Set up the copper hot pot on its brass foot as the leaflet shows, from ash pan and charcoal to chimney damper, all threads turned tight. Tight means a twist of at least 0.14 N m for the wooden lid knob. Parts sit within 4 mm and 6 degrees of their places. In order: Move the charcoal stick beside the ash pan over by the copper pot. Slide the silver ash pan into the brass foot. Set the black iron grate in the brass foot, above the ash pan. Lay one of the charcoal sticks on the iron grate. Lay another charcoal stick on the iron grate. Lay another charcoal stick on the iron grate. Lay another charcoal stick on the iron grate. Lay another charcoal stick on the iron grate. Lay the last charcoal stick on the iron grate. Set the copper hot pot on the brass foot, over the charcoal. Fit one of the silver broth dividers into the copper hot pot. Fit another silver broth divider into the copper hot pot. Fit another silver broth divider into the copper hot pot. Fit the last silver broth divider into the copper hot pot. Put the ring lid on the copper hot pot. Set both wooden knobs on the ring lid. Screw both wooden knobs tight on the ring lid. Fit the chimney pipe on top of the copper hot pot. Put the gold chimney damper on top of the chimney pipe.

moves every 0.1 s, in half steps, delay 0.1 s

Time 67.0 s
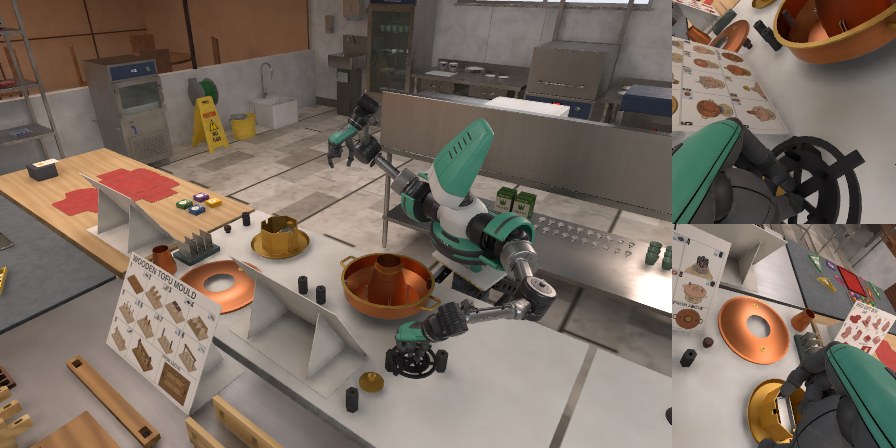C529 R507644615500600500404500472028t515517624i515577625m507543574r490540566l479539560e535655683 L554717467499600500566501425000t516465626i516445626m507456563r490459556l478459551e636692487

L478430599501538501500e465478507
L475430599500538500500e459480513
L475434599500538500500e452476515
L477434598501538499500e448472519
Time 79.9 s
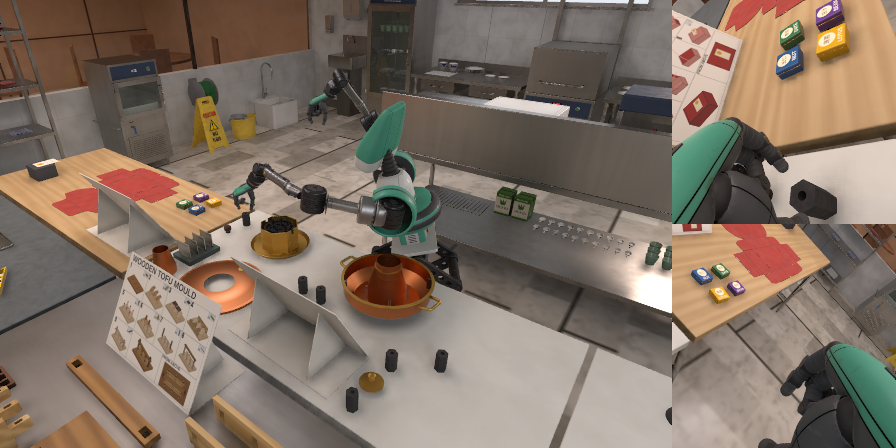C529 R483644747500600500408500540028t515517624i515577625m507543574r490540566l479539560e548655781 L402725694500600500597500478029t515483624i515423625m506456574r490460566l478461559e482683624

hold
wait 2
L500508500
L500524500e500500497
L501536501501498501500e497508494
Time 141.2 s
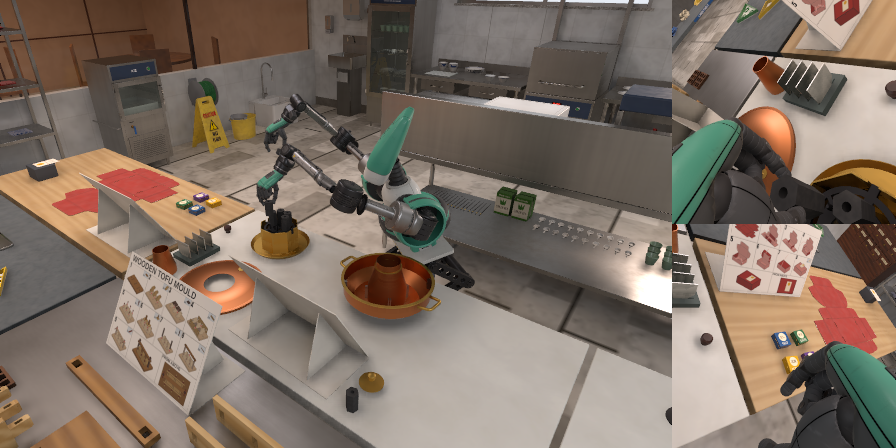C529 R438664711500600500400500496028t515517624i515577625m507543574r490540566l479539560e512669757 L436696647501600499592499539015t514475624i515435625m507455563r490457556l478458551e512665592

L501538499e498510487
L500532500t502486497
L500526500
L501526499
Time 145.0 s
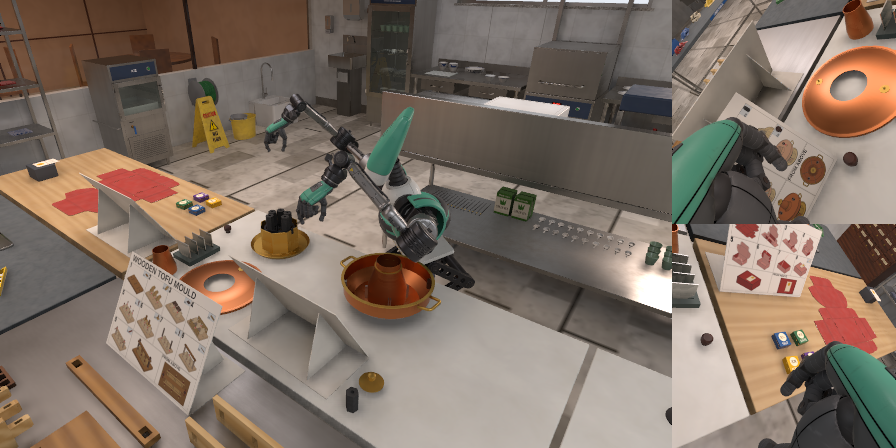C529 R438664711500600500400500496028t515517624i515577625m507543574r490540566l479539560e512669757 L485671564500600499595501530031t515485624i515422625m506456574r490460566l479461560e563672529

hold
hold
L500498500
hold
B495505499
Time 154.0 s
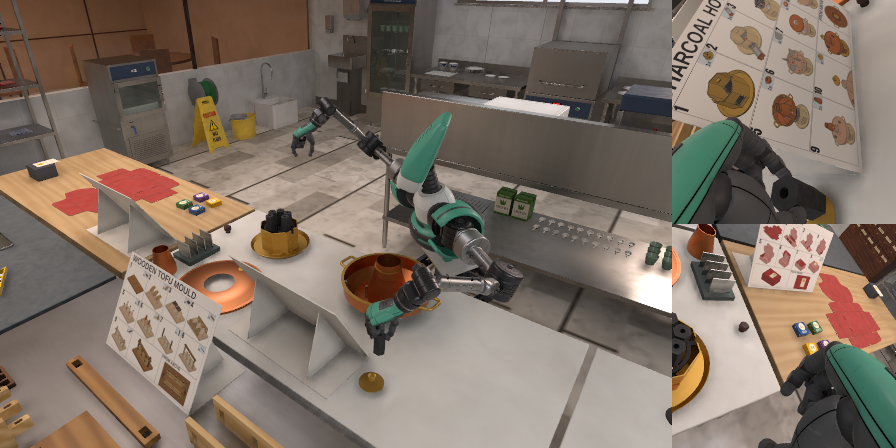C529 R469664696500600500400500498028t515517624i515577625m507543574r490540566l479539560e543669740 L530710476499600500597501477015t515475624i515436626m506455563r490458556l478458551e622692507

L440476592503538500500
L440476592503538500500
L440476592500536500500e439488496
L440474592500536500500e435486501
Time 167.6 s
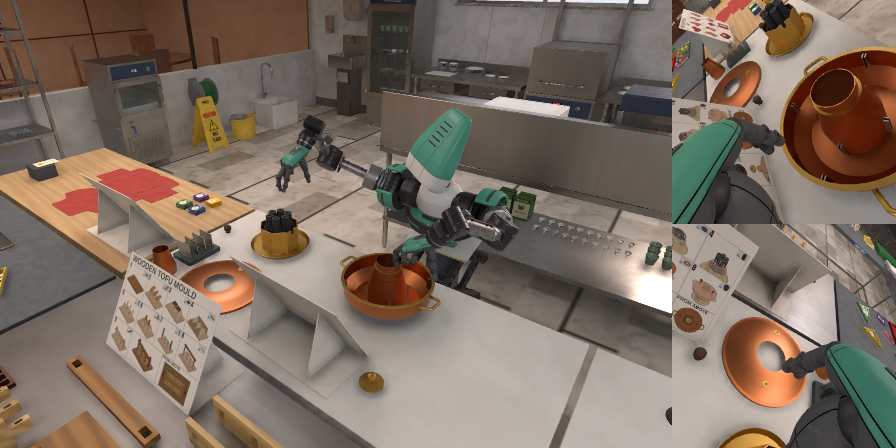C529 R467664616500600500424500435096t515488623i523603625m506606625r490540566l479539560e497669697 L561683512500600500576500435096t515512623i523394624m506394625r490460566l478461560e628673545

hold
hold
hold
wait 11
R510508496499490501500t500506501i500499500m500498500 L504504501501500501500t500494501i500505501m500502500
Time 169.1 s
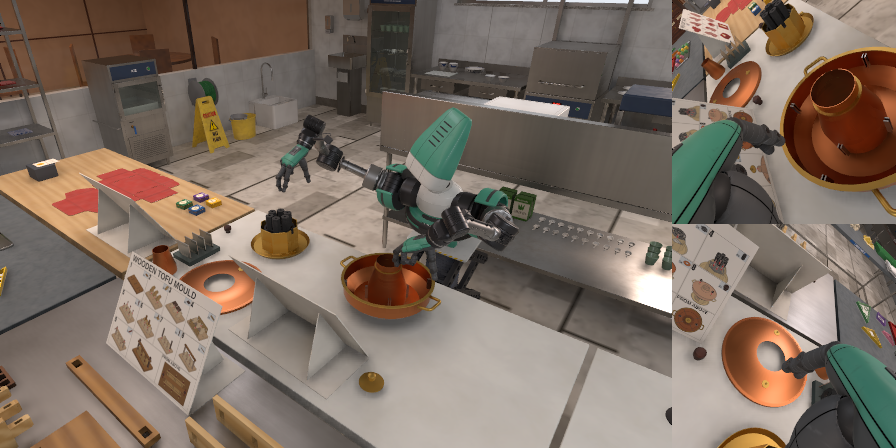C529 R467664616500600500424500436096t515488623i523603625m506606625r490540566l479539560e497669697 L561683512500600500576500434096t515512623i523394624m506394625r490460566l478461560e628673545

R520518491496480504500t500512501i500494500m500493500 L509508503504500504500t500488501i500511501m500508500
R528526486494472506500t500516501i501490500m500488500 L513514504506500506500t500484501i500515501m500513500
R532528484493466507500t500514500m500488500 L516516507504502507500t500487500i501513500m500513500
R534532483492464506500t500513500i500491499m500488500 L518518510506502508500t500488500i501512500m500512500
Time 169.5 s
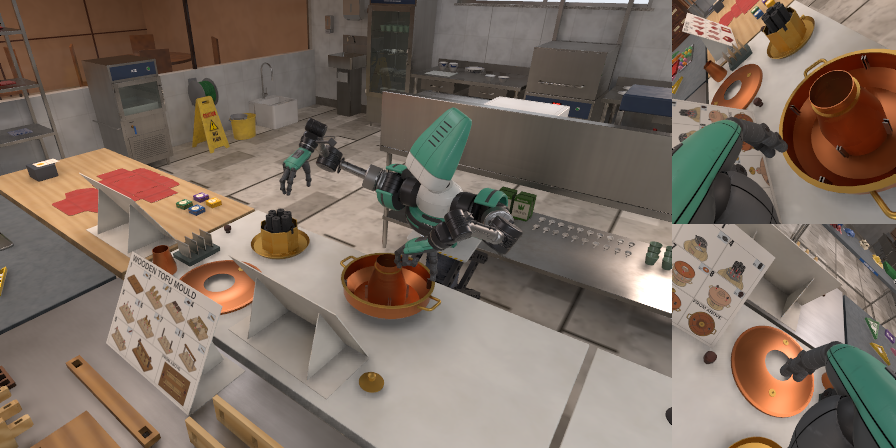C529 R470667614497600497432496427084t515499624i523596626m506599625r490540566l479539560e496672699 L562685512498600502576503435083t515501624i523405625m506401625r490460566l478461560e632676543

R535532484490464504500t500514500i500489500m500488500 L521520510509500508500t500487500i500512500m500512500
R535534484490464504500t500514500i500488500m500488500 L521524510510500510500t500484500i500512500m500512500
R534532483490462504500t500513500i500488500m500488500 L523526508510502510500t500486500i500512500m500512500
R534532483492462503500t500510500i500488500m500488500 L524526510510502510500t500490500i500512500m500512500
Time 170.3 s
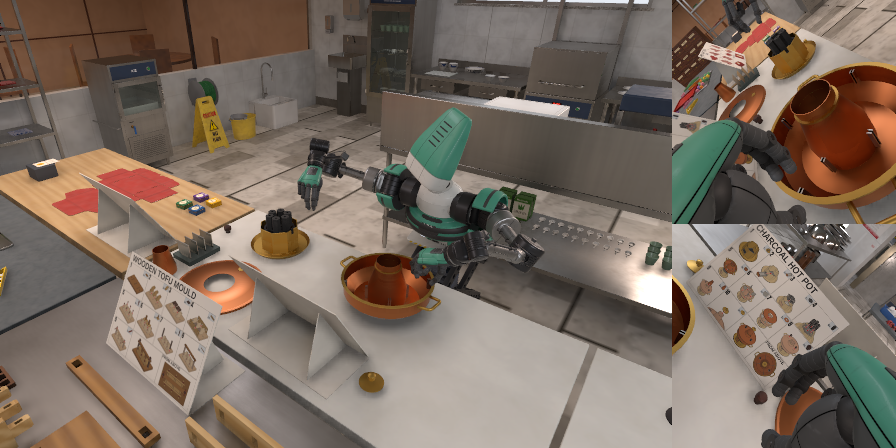C529 R484681606496598483478482404031t515525624i524570626m506571625r490540566l479539560e496682709 L571695517485598513573520434029t515474624i524431625m506430625r490460566l478461560e650690538

R532534484489464500500t501508499i499493499m500494499r500500499l500500499 L524528510510502510500t501484496i499509498m500507498r500500498l501499498
R531534483489464500500t502519493i499488497m500489496r500500498l500501498 L521530510510502510500t500497500i500502500m500502500r500499500l501500500
R532534481490462499500t500500501i500499500m500499500r500500501l500500501 L521528510510502510500t501489497i499505499m500505499r500500498l501499498e540520505
R531534483490462499500t501509498i500495499m500494499r500500499l500500499e501508501 L520530508509502508500t499508502i500496501m500498501r500500501l500500501
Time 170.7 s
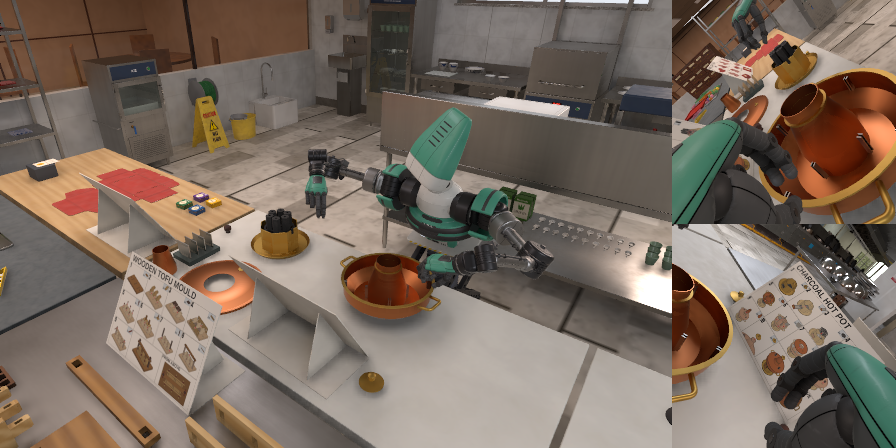C529 R491688602500597475503475403014t516535622i523563624m506565624r490540564l479539558e497686711 L575700519478596520570530435013t516465622i523438624m506436624r490460565l479461558e658696539

R531534483489464497500t498485505i501507502m500506503r500500502l500500502e499506499 L521528507509500508500
R531532483489464497500l500500501e496506496 L520528508509500508500t499509502
R531536483490464496500e493508487 L520530508507500507500
R531534480491464494500 L516530507507502507500
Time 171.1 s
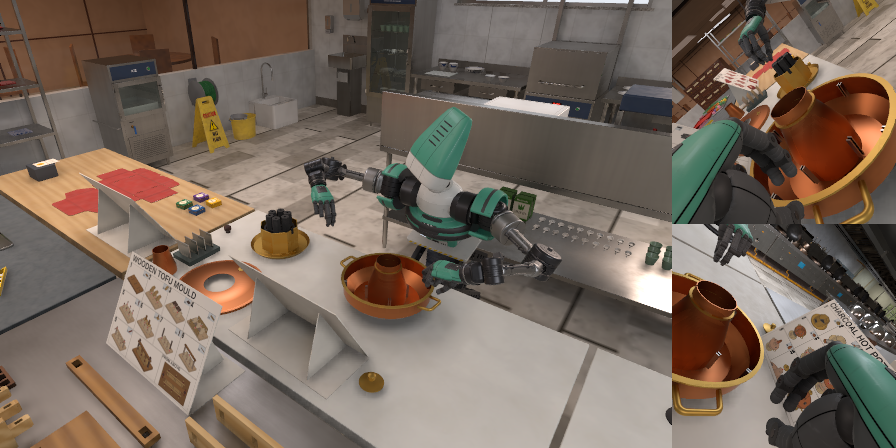C529 R498695598509595469528468410018t515532624i523564625m506565625r490540565l478539559e497688711 L579706521472593526568538437023t515472624i523434625m506434625r490460566l479461559e666699540

R531536480491462494500 L514528506507502507500
R531538480491462494500 L513528507506502506500
R531542483491464494500 L511528506504500504500
R532550481491464494500 L507526504
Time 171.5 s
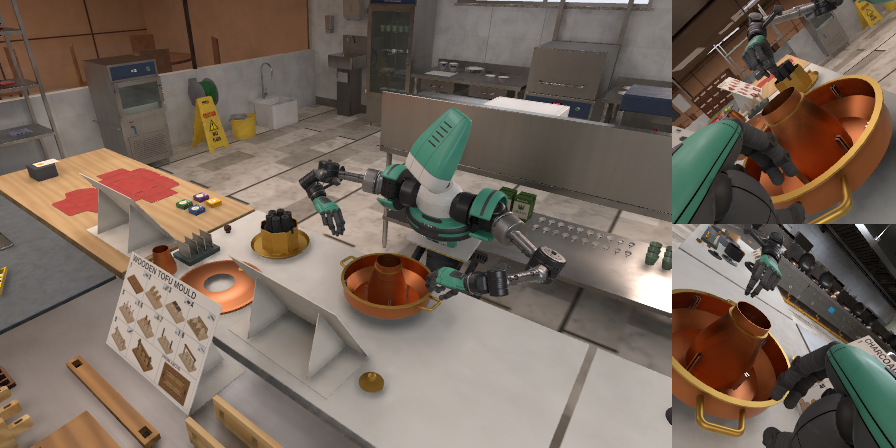C529 R506703593522592467551460424025t515527625i524566625m506567625r490540566l478539560e494690704 L582713523468590530565544438024t515473624i523434625m506434625r490460566l479461559e671703542

R530558481493466493500 L504522501
R520562486494476494500 L503518500
R510556493497488497500 L500512500
R506534500 L500506500
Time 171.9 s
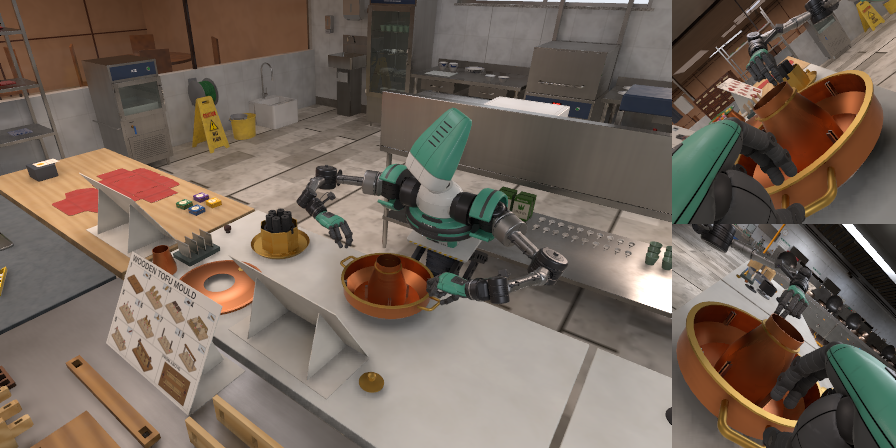C529 R511714590532589468563455437025t515527625i524566625m506567625r490540566l478539560e492693699 L583717523467589531565545439024t515473624i523434625m506434625r490460566l479461559e673705543

R501512501500498500500
L501500501
R500498500
hold
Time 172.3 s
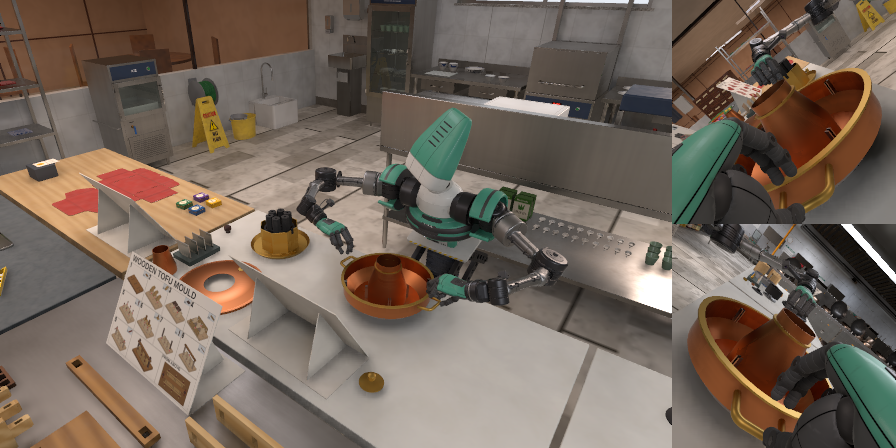C529 R511718590533589469565454439025t515527625i524566625m506567625r490540566l478539560e492695699 L583718523467589531565545439024t515473624i523434625m506434625r490460566l479461559e673705543

hold
hold
R497500500 L503498500
hold
hold
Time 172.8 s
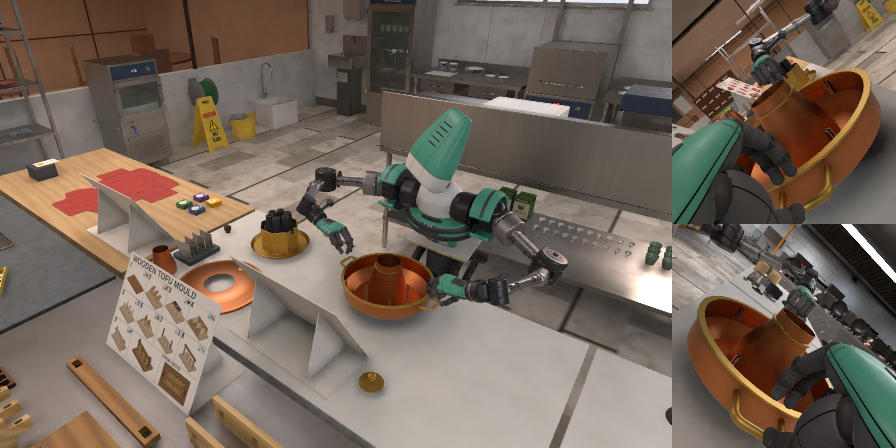C529 R511718590533589469565454439025t515527625i524566625m506567625r490540566l478539560e492695699 L583718523467589531565545439024t515473624i523434625m506434625r490460566l479461559e673705543

L500500500
hold
R501506501 L500506500501502501500
R504522501501502501500e501496504 L500518500500502503500
R504534501 L500528500500502503500
R503536500 L499530501500502503500
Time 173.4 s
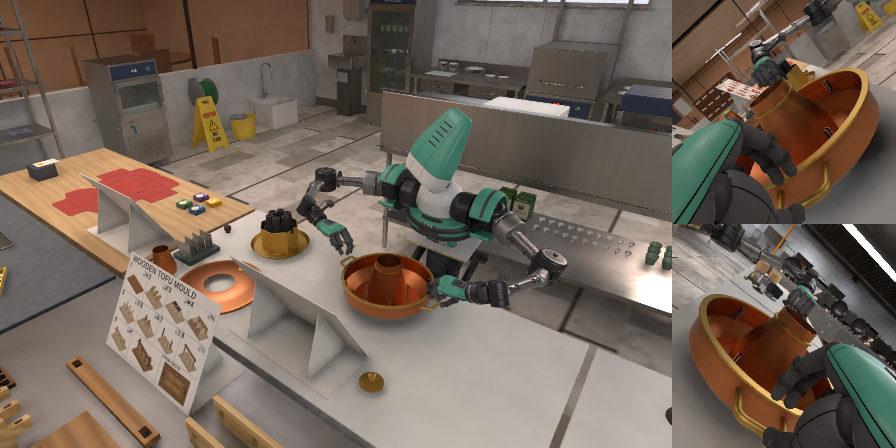C529 R511720590533589469565455438025t515527625i524566625m506567625r490540566l478539560e492695699 L583720523467589532564546438024t515473624i523434625m506434625r490460566l479461559e673705543

R504538499 L496532504
R507534493 L493528507
R507524493 L493520507
R506510497
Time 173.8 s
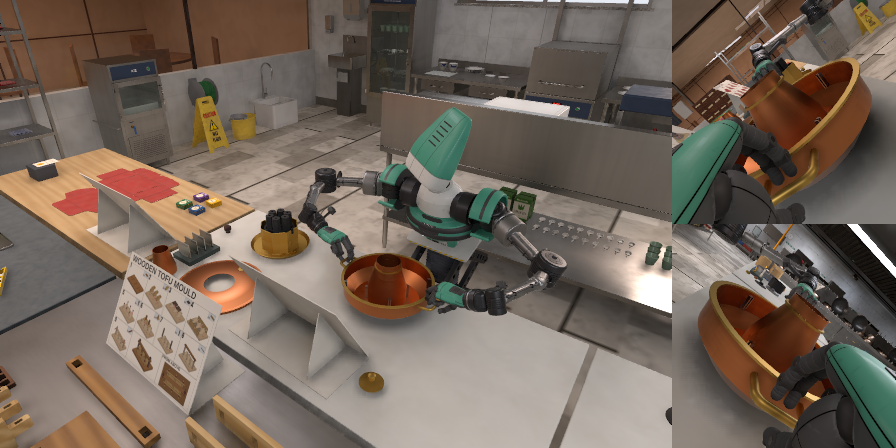C529 R512728590532589469564455438025t515527625i524566625m506567625r490540566l478539560e492696699 L582726523466588532563547438024t515473624i523434625m506434625r490460566l479461559e673708543

R504504499 L500506503m500498501
Rm501503501
Lm501496501
Rt500507500i500496500m501497501 Lt500495500i500504500m501503501
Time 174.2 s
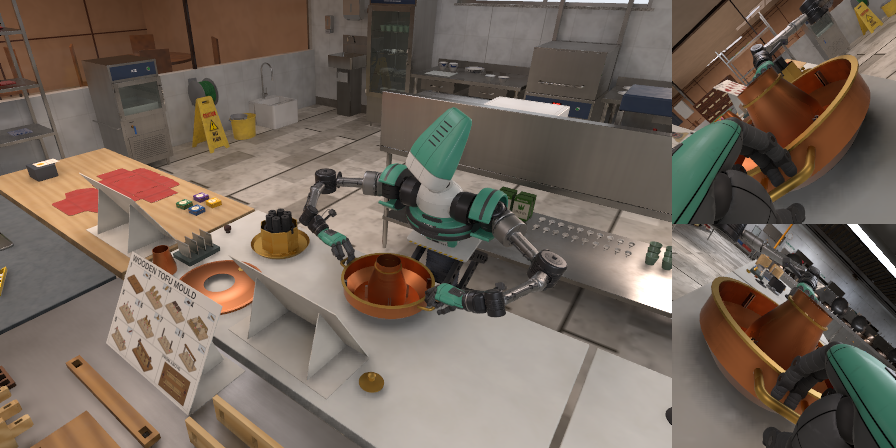C529 R513729589532589469564455438023t515527625i524566625m506564624r490540566l478539560e492697699 L582727524465588532563547438023t515473624i523434625m506436624r490460566l479461559e673708544

Rt500506500m500497501
Rt500506500m500496501 Li500504500m500503501
Rt500506500i500496500m500495500 Lt500496500i500504500m500505500
Rt500505500m500495500 L500498500t500496500i500504500m500505500
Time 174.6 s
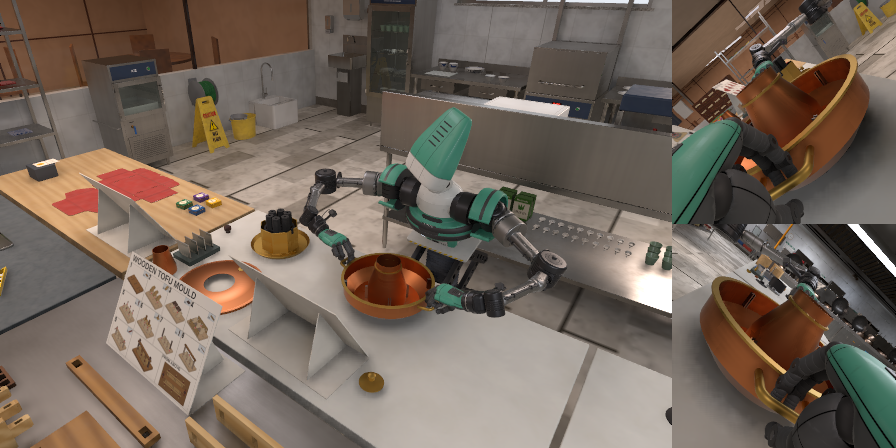C529 R513729589532589469564455438014t515533625i524563625m506561625r490540566l478539560e492697698 L582727524466588532563547438016t515469624i523437625m507438625r490460566l479461559e673708543

Rt500505500i500496501m500494500 Lt500496500i500504500m500505500
Rt500506500i500496500m500495500 Lt500496500i500505500m500505500
Rt500505500i500495500m500494500 Lt500496500i500505500m500505500
Rt500505500i500494500 Lt500496500i500505500m500505500
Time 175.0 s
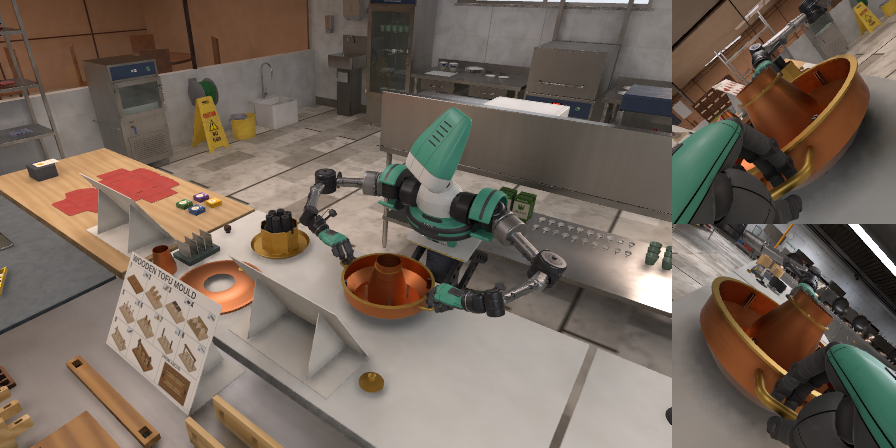C529 R513729589532589469564455438003t515539625i524559626m506555626r490540566l478539560e492697698 L581727524466588532563547438006t515464624i523442625m507444625r490460566l479461559e673708543

Rt500501500i500495500 Lt500496500i500505500
R500498500t500502499i500496500 L500498500t500496500i500504500
R499496501t502517493i498493497m499492496r500500499l500500499 L501494499t500499500i500501500
R499492501499502501500t504532484i496486493m498485491r500500497l501500497 L501492499500500503500t502485494i498508496m499508496r500500499l500500499
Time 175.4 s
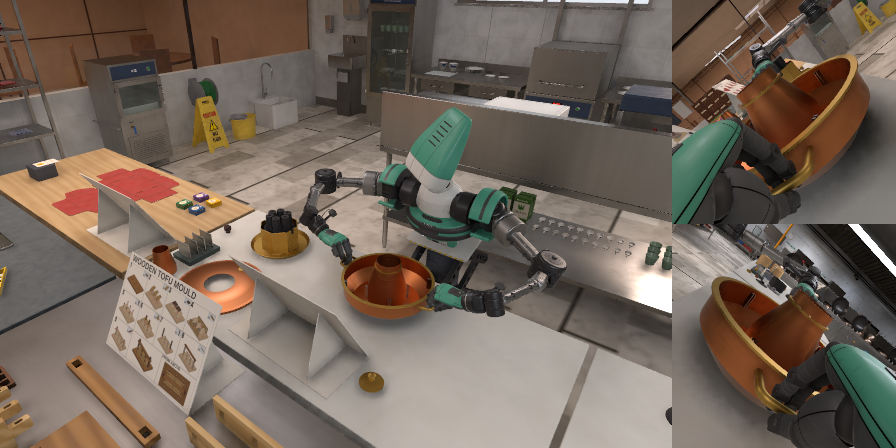C529 R513729589532589469564455438000t515540625i524554626m506551626r490540566l478539560e492697698 L581727524466588532563547438000t515461625i524446626m507449626r490460566l479461559e673708543

R499488501t506541475i495481489m498481487 L501486499t504470485i496516492m498514491r500500497l500500497
R500478503t505539476r500500497 L503480500t506461476i495521489m498519487l501500497
R501470504t505538477r500500497l501501497 L503470500t505463477i495519490m498517488r500500497
R501472504t505536478 L503472503t505464478r500500497l501499498
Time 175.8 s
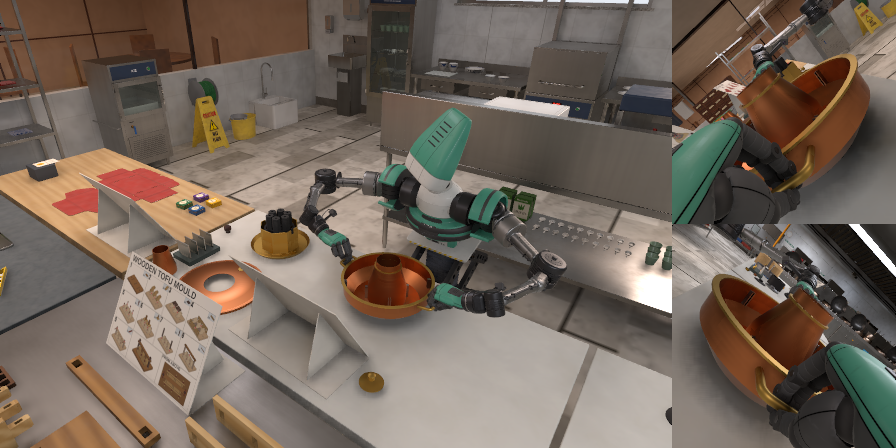C529 R512729589532590469564455437000t516545623i523552624m506548624r490540563l479539557e492697699 L581726523465588532563547438000t516458624i524448625m507451624r490460564l479461557e673708543

R501476504r500500497 L504476501500500500500t504466480i495520490m498516490l500500498
Rr500500497l500500498 Lr500500497l500500498
Rl500500498 Lr500500497l500500498
hold
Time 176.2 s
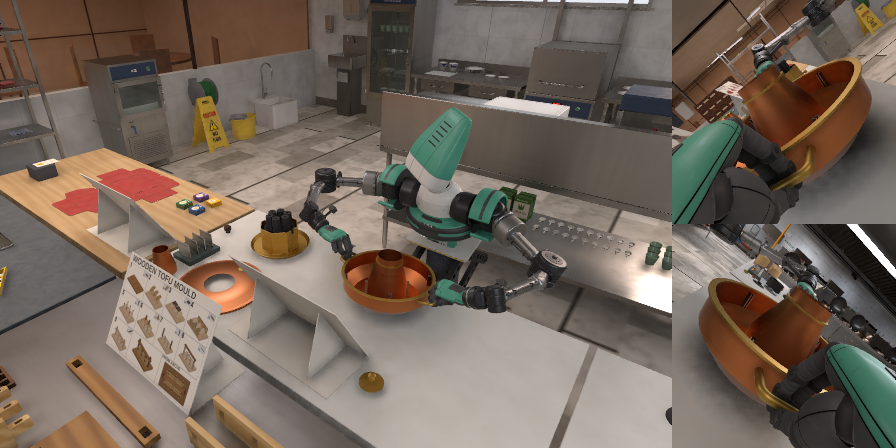C529 R513725589532589468564455437000t516546623i524553624m506548624r490540560l479540554e492696699 L581723523465588532563547438000t516456623i524448625m506453623r490460561l479460555e673707543

R499482507t504535479r500501498l500501498 L501482504r500499497l500499498
R496462510500498500500 L500462508
R492440517 L499438518499498501500
R488426527500496500500r499501499l500501499 L496424530r499499499l500499499e508476500
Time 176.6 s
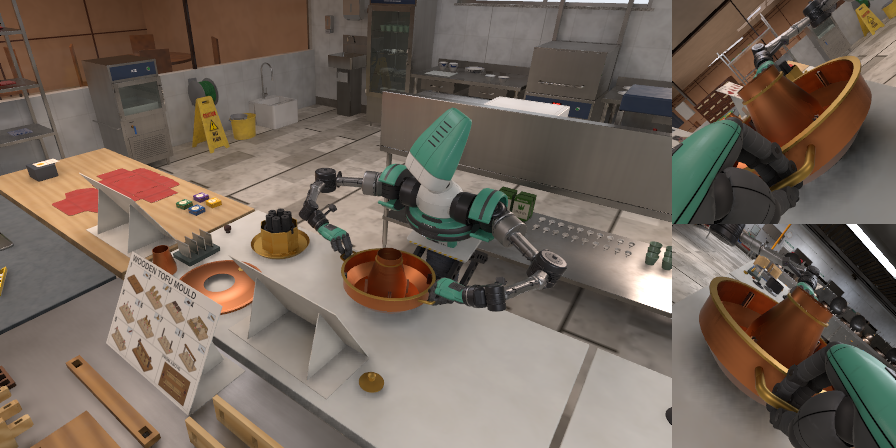C529 R512723589532589469564455438000t516546623i524553624m506547624r491541557l479541552e492695699 L581721524465588532563547438000t516456623i524448625m506453623r490459557l479460552e673707543

R483418534 L493414541500496500500e511472500
R479416538500496500500e504478513 L492414548500496500500e510476501
R476416541500496500500t503534480i495481491m499484490r500502499e504478510 L491416550501496501500r500498499e507480501
R478416543500494500500e503480506 L489414551500496503500
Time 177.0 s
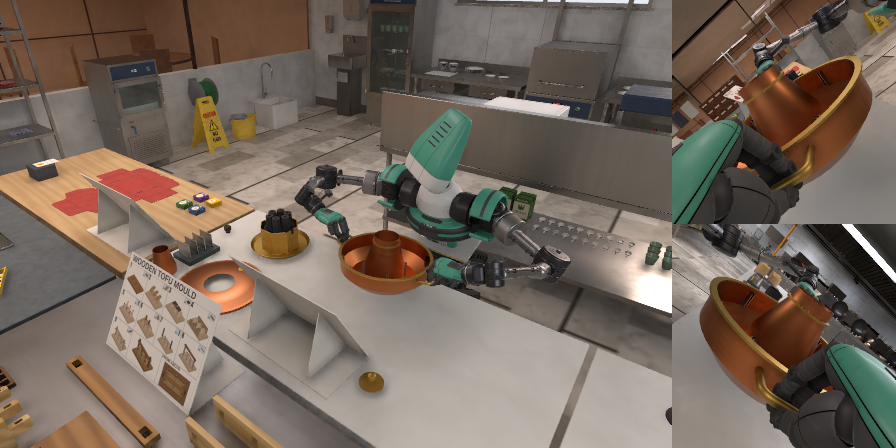C529 R508706596533590470566455439000t516546623i524553624m506547623r490542556l478542551e493691702 L579704532465588531565547440000t516456623i524448625m506453623r490458557l478459551e675701543

R478422543500494500500e503484506 L491418552500494500500
R476424541500494500500 L489420551
R481432537 L492430545501496501500
R486448528500496500500 L495444534500496503500
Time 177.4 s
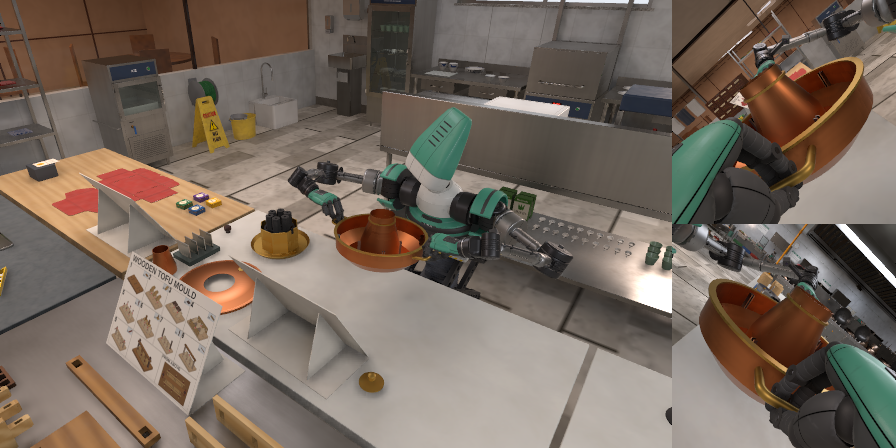C529 R504693603534589470568455442000t516546623i525553625m505547623r490543556l478542551e494689703 L577691541464588530567547442000t516456623i524448625m506453623r490457556l478459551e674698543

R492464520 L499464521
L502480510
L503490503
hold
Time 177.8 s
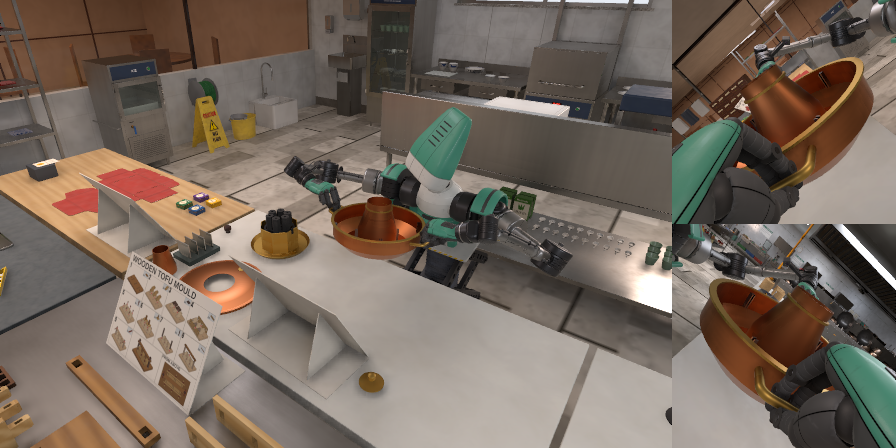C529 R502686607534589471569455443000t516546623i525553625m505546623r490543556l478542551e494687703 L575684546463588529567547443000t516456623i524448625m506453623r490457556l478459551e674696543

hold
B500498500
B500493501
Rt502533480m499485489 B500485501
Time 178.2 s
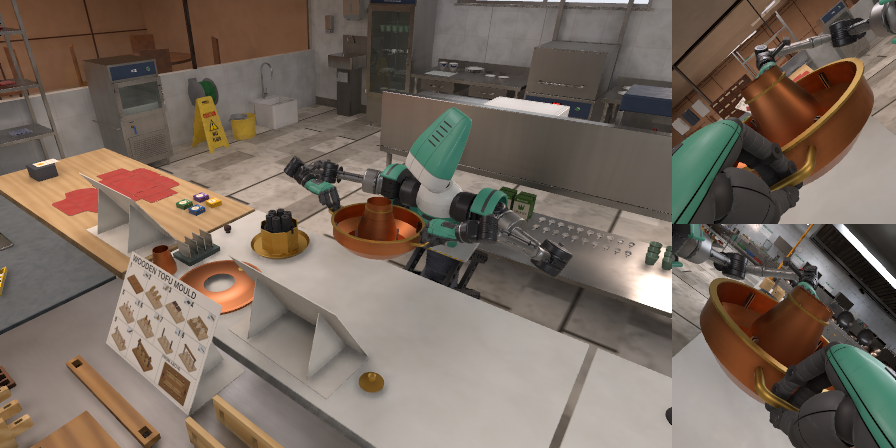C529 R502686607534589471569455443000t516546623i525553625m505546623r490543556l478542551e494687703 L575684546463588529567548443000t516456623i524448625m506453623r490457556l478459551e674696543

B500477501
B500469501
B500461501
B500454502
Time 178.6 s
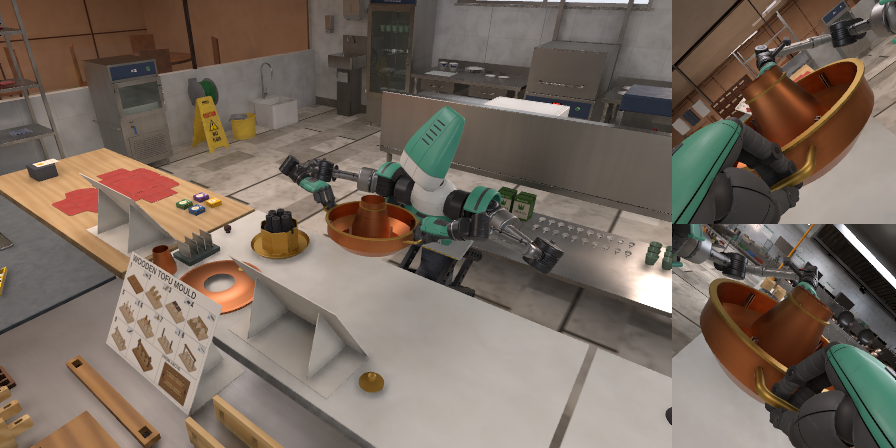C529 R494686613534590471569455443000t516546623i525553625m505546623r490543556l478542551e483687710 L568684553462588529567548444000t516456623i524449625m506453623r490457556l478459551e664696551

B500449502
B500443502
Lt503467481m498515490 B500438502
B501434503
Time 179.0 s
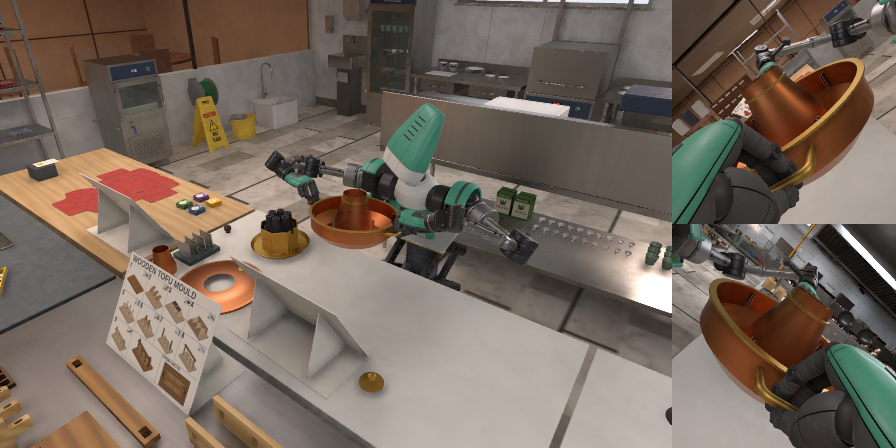C529 R480686624534590472569455443000t516546623i525553625m505546623r490543556l478542551e471687720 L554684564462588529568548444000t516456623i524449625m506453623r490457556l478459551e652696562

Rt501533481i494481490m498484489 B501432502
B500430502
B500429503
B500428503
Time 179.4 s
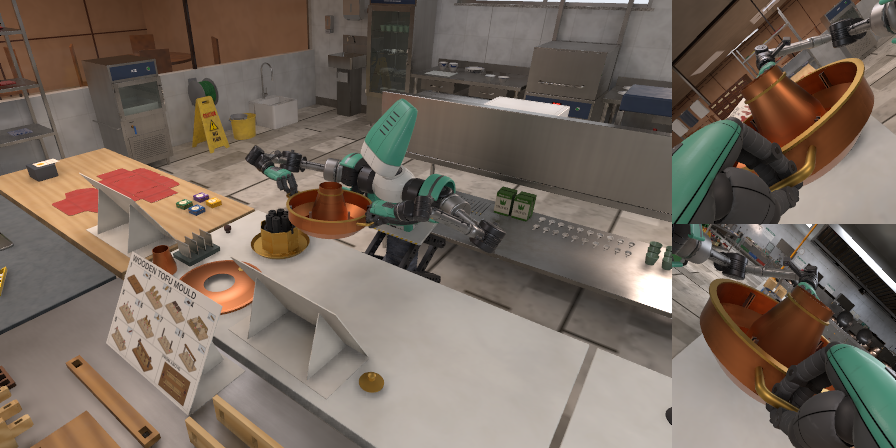C529 R458686641535589472569455444000t516546623i524553625m506546623r490543556l478542551e449687737 L532684582462588529568548444000t516456623i524449625m506453623r490457556l478459551e631696579

R501490504 B500429503
B500432502
B501435502
B500439502
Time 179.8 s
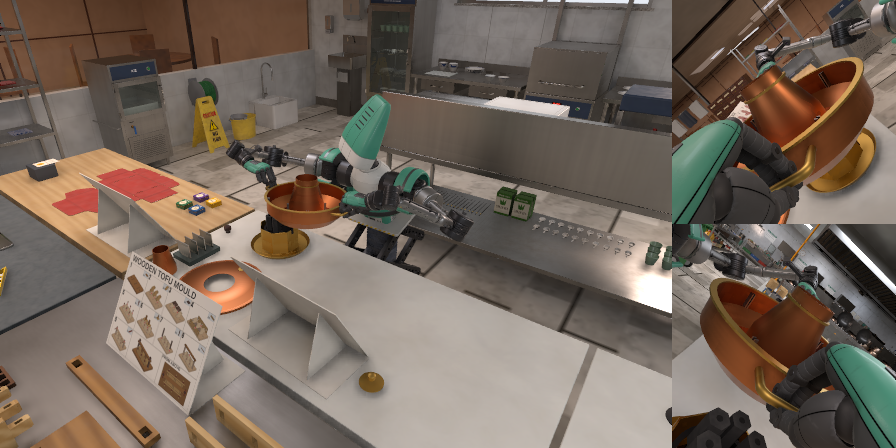C529 R436686658535589472570455444000t516546623i524553624m506546623r490543556l478542551e426687754 L511684600462588528569547445000t516456623i524449625m506454623r490457556l478459551e609696598

B500444503
B500450502
Rt500532481 B500456502
Lt502467481m498516489 B500463501
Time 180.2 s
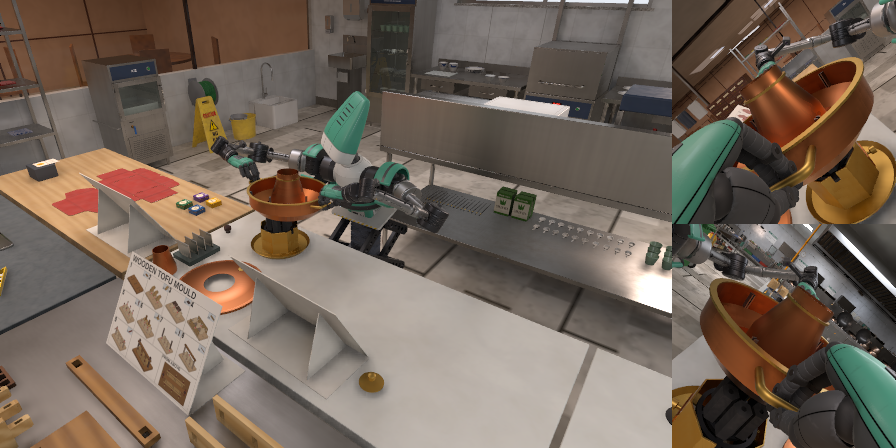C529 R416686673535589472570455445000t516546623i524553624m506546623r490543556l478542551e403687770 L491684615462588528569547445000t516456623i524449625m506453623r490457556l478459551e588696616

B500470501
B500478501
B500487501
hold
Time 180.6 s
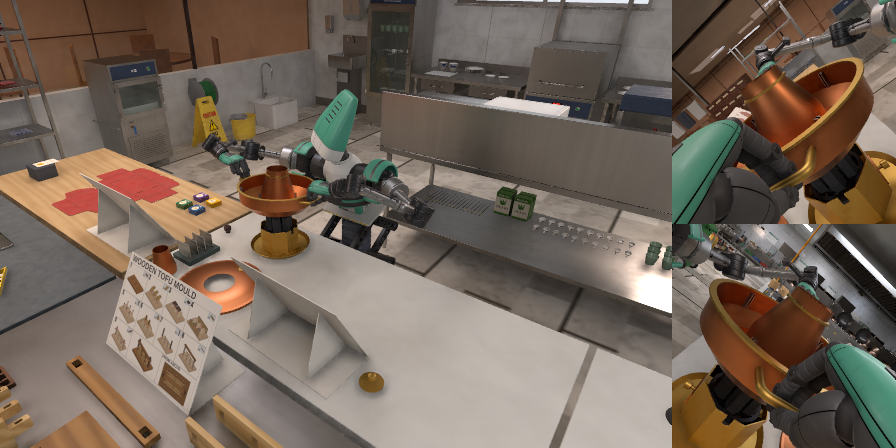C529 R407686680535589472570455445000t516546623i524553624m506546623r490543556l478542551e397687775 L483684622462588528569547445000t516456623i524449625m506454623r490457556l478459551e582696621

Lm498515490
hold
hold
Rt499532482m498484488
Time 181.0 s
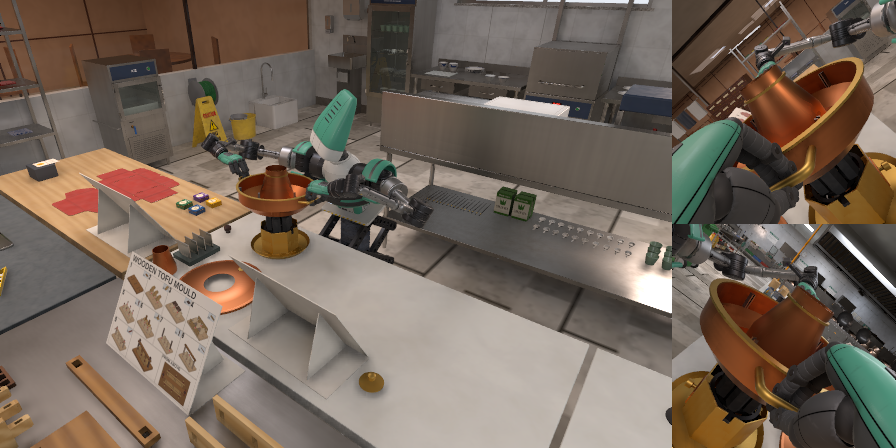C529 R407686680535589472571455445000t516546623i524553624m506546623r490543556l478542551e396687775 L483684622461588528569548446000t516456623i524449625m506454623r490457556l478459551e581696622

hold
R501492504
hold
hold
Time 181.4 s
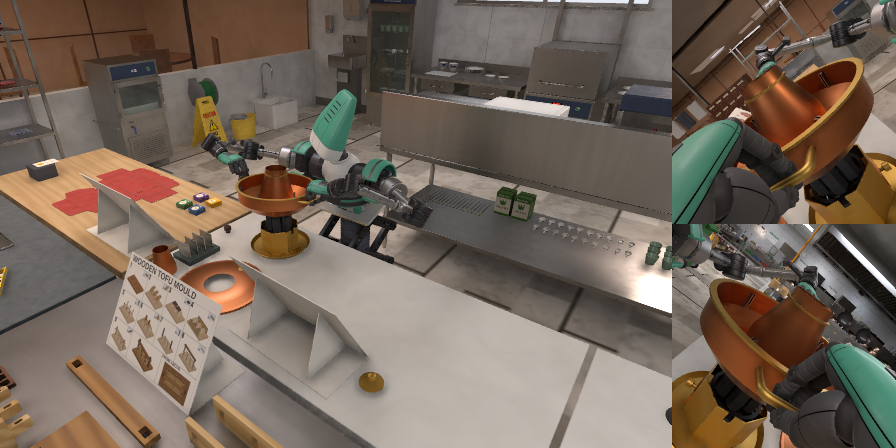C529 R407686680535589472571455445000t516546623i524553624m506546623r490543556l478542551e396687775 L482684622462588528569548446000t516456623i524449625m506454623r490457556l478459551e581696622

hold
R501494504 L503494503
R506502506 L507502501
R511508506500502500500 L510508501500502500500
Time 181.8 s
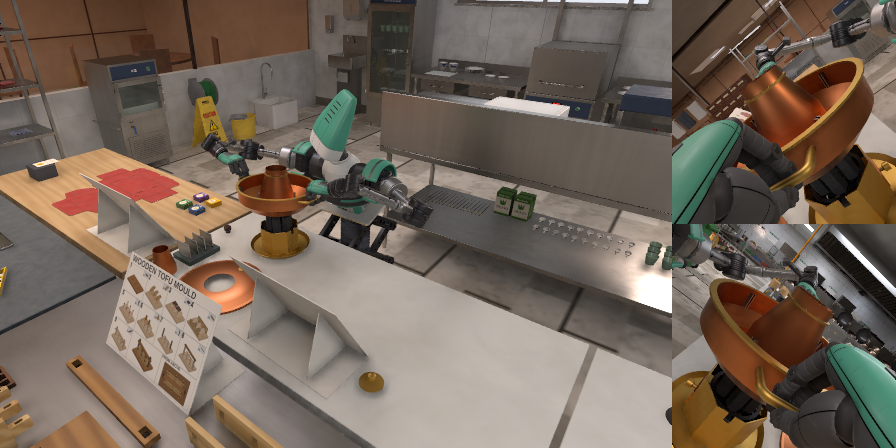C529 R407686680535589472571455445000t516546623i524553624m506546623r490543556l478542551e396687775 L482684622462588528569548446000t516456623i524449625m506454623r490457556l478459551e581696622

R510504507t499531482i495482491m498483487 L510504501
R506496506
hold
Rt499532481i494484492m499487491
